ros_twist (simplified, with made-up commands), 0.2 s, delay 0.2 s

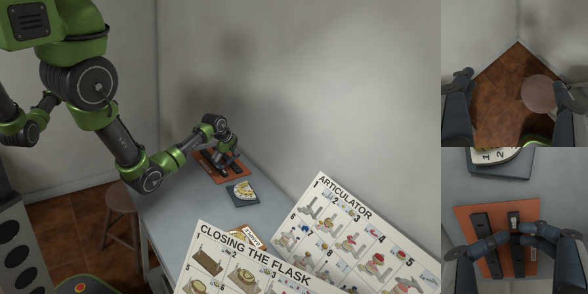R 623 -336 55, 0 0 -100, -86 50 0, 13, tips 0 -15 129, 12 14 130, -12 15 130. L 610 416 53, 57 20 -80, 21 -97 -9, 126, tips 0 75 145, 12 -74 147, -12 -74 147. Base. Camera -331 -768 849, 75 36 -56, 48 -87 9

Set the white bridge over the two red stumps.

right_twist: {linear: {x: -0.001, y: -0.002, z: -0.063}, angular: {x: 0.00, y: 0.00, z: -0.05}}
right_gripper: {position: 0.013}
right_thumb: {thumb_x: 0.000, thumb_y: 0.000, thumb_z: 0.000}
right_index: {index_x: 0.000, index_y: 0.000, index_z: 0.000}
right_middle: {middle_x: 0.000, middle_y: 0.000, middle_z: 0.000}
left_twist: {linear: {x: 0.000, y: 0.000, z: 0.000}, angular: {x: 0.00, y: 0.00, z: 0.00}}
left_gripper: {position: 0.126}
left_thumb: {thumb_x: 0.000, thumb_y: 0.000, thumb_z: 0.000}
left_index: {index_x: 0.000, index_y: 0.000, index_z: 0.000}
left_middle: {middle_x: 0.000, middle_y: 0.000, middle_z: 0.000}
cmd_vel: {linear: {x: 0.000, y: 0.000}, angular: {z: 0.00}}
